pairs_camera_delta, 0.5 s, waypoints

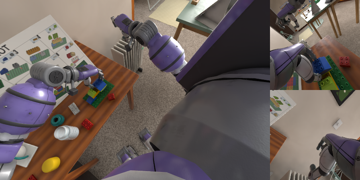R -83 -308 549, -27 -12 96, -60 -76 -26, 34, tips 15 13 109, 15 80 110, 7 44 74, -10 40 66. L -198 -40 533, 0 40 91, -58 75 -33, 41, tips 15 -18 124, 24 -74 125, 5 -73 125, -10 -43 56. Base. Head -40 66. Camera 538, 0 -41 -91

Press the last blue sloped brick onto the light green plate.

R: position x=+0 y=-1 z=+0 grip=+1 thumb thumb_x=+0 thumb_y=+0 thumb_z=+0 index index_x=+0 index_y=+1 index_z=+0 middle middle_x=+0 middle_y=+0 middle_z=+0 ring ring_x=+0 ring_y=+0 ring_z=+0 | L: position x=-1 y=+1 z=-1 rotation rx=-0.3 ry=+0.0 rz=+0.0 grip=-14 thumb thumb_x=+1 thumb_y=-12 thumb_z=-2 index index_x=-1 index_y=+6 index_z=-1 middle middle_x=+0 middle_y=+6 middle_z=-1 ring ring_x=+0 ring_y=+0 ring_z=+0 | base forward=+0 left=+0 turn_left=+0.0
